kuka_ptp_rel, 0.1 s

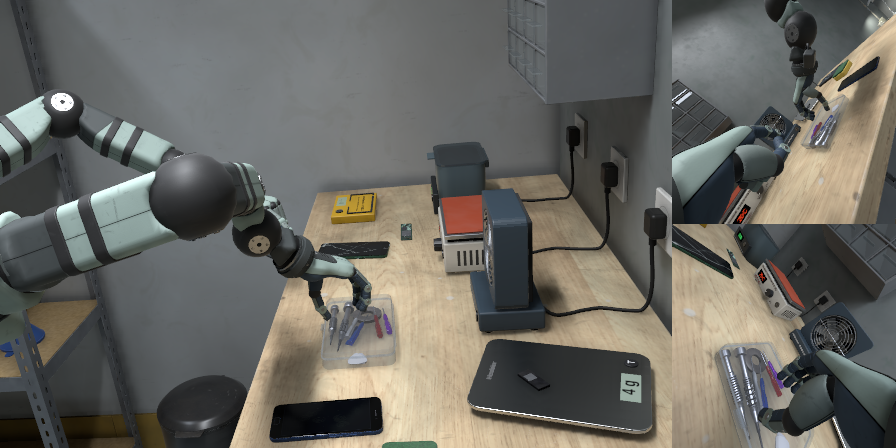R joints 119 52 54 114 60 32 -16, 538 -294 55, 11 -4 -99, 94 -30 12, 40, tips 13 14 104, 18 66 105, 3 66 105, -11 66 102. L joints 111 12 37 80 -25 -14 -65, 571 -83 99, 13 -46 -88, -25 84 -47, 0, tips 27 -65 79, 24 -92 102, 4 -33 54, -8 -32 50. Torso joints 720. Camera -38 -1058 565, 57 74 -36, 76 -64 -11

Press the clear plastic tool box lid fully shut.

R: PTP_REL {A1 -0.32, A2 -0.35, A3 -0.01, A4 -1.20, A5 -0.24, A6 -1.22, A7 -0.63}
R: GRIP(39.5)
L: PTP_REL {A1 0.05, A2 -0.01, A3 0.00, A4 0.07, A5 0.02, A6 0.06, A7 0.00}
